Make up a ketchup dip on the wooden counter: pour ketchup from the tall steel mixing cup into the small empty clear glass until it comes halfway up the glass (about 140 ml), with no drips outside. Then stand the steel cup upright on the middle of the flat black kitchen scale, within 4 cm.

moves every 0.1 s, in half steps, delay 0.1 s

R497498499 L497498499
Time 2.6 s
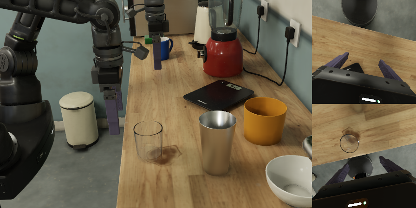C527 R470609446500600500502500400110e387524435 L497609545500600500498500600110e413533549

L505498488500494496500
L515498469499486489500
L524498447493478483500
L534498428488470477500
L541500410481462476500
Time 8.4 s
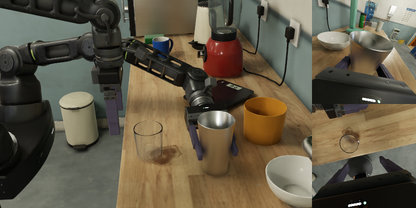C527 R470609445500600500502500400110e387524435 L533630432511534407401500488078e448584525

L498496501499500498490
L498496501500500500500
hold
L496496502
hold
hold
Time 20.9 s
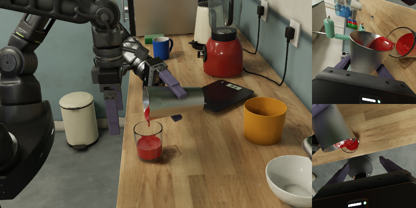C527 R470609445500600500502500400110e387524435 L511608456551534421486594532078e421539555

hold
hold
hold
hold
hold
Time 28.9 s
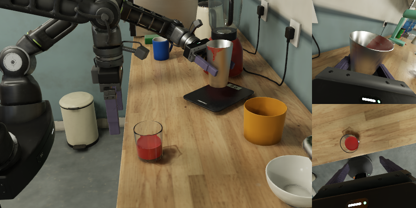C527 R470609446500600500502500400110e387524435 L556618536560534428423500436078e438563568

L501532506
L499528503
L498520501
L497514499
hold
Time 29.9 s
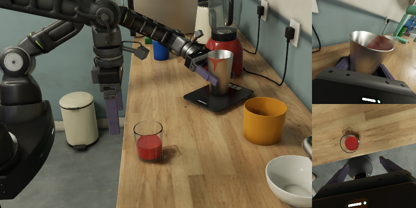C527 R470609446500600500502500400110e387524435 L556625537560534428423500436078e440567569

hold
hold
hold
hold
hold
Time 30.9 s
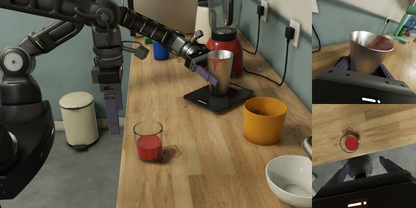C527 R470609446500600500502500400110e387524435 L556625537560534428423500436078e440567569

hold
hold
hold
hold
hold
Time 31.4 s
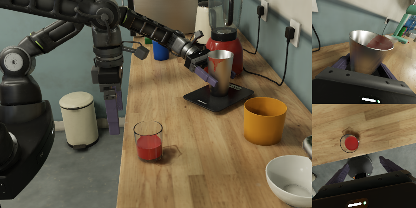C527 R470609446500600500502500400110e387524435 L556626537560534428423500436096e440567569

hold
hold
hold
L496496502
L489492510
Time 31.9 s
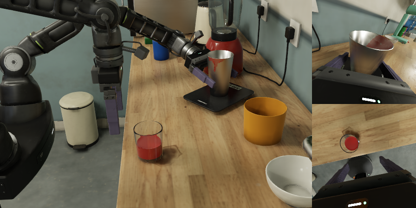C527 R470609446500600500502500400110e387524435 L556626537560534428423500436110e440567569

L480486522
L469478535
L462470543
L457460548e473466512
L457454548
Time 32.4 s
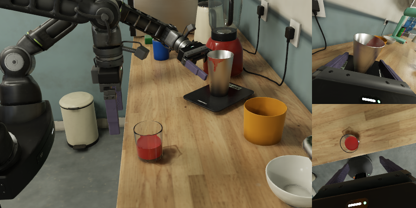C527 R470609446500600500502500400110e387524435 L549620546561534428424500436110e435562573

L462456540
L470462534
L478468523
L483474516
L490486507
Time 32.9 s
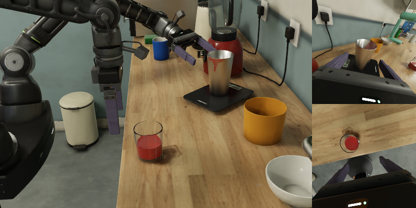C527 R470609446500600500502500400110e387524435 L541610556560534428424500436110e427553575

hold
hold
hold
hold
hold
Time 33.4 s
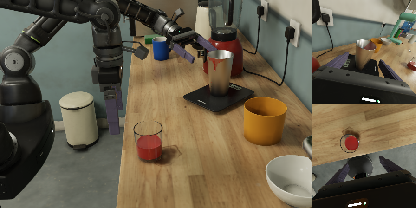C527 R470609446500600500502500400110e387524435 L541609556560534428423500436110e427553576

L498496496
hold
hold
hold
L497498499
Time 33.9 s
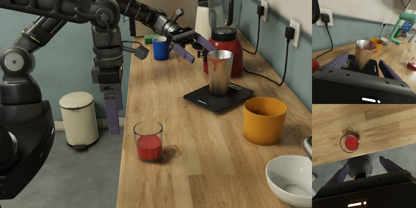C527 R470609446500600500502500400110e387524435 L541609556560534428423500436110e427553575

hold
hold
hold
hold
hold
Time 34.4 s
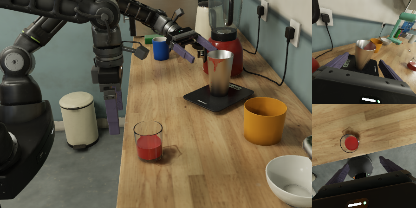C527 R470609446500600500502500400110e387524435 L541609556560534428423500436110e427553575

hold
hold
hold
hold
hold
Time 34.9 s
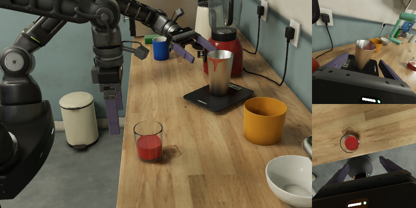C527 R470609446500600500502500400110e387524435 L541609556560534428423500436110e427553575

hold
hold
hold
hold
hold
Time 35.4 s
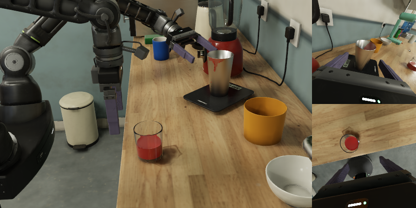C527 R470609446500600500502500400110e387524435 L541609556560534428423500436110e427553575

done
